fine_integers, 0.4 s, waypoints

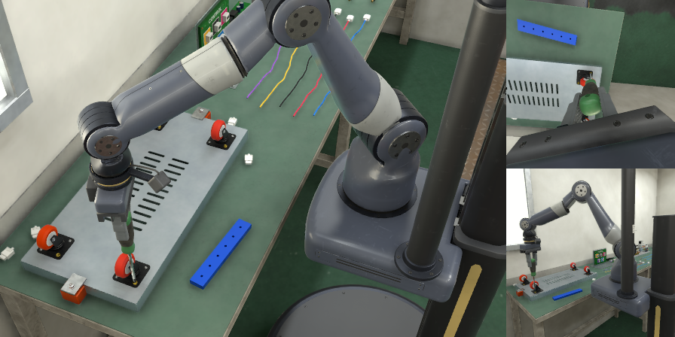R 438 353 179, 0 0 -100, -38 92 0, 31. Base. Camera -57 944 1049, 27 -66 -70, -92 -39 0
43845,35339,17943,-6131,30760,-1,3079,0,0,0

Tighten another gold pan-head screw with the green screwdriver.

43855,35508,17864,8759,30164,-34,2120,-1,-1,0
